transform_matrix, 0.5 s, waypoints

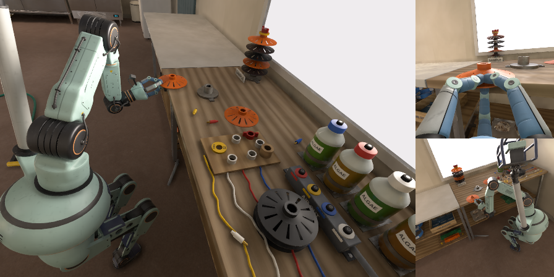R 494 194 812, 93 -25 27, -8 -84 -53, 0, tips 0 -8 144, 6 1 144, -8 4 145. Base. Camera -63 -607 1324, 58 46 -67, 69 -72 10
matrix: -0.362 -0.077 0.929 0.494 -0.474 -0.843 -0.255 0.194 0.803 -0.533 0.268 0.812; gripper: 0.000; thumb: 0.000 -0.008 0.144; index: 0.006 0.001 0.144; middle: -0.008 0.004 0.145
base: 0.000 0.000 0.000

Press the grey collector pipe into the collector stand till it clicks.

matrix: -0.362 -0.077 0.929 0.494 -0.474 -0.843 -0.255 0.194 0.803 -0.533 0.268 0.810; gripper: 0.014; thumb: 0.000 -0.018 0.145; index: 0.015 0.007 0.145; middle: -0.017 0.010 0.146
